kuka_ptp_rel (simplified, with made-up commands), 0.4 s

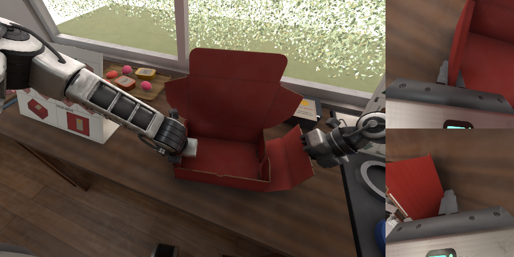R joints 81 65 -110 98 -64 48 -160, 411 -238 50, 2 53 -85, -5 -85 -53, 0. L joints 91 24 -127 112 -131 59 -75, 412 93 19, 37 -1 -93, -2 -100 0, 10. Torso joints 372. Base. Head 8 50. Camera 113 11 502, 65 9 -76, 14 -99 0

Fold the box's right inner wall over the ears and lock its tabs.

R: PTP_REL {A1 -0.28, A2 0.00, A3 2.61, A4 1.63, A5 3.48, A6 0.14, A7 -0.20}
R: GRIP(16.0)
L: PTP_REL {A1 0.04, A2 0.06, A3 -0.02, A4 0.17, A5 -0.09, A6 0.11, A7 0.09}
L: GRIP(8.3)
